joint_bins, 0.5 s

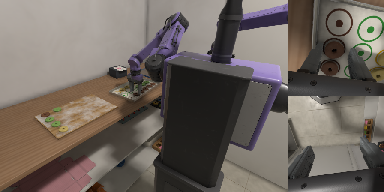R joints 144 8 69 100 116 90 -132, 355 56 267, 0 0 -100, 0 100 0, 94. L joints 127 2 -58 122 82 -53 -89, 278 529 34, 0 0 -100, -1 100 0, 53. Torso joints 691. Base. Camera -547 -98 534, 74 50 -46, 57 -82 2

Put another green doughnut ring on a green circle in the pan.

128 128 128 128 128 128 128 255 138 170 80 125 120 117 78 143 128 128 128 128
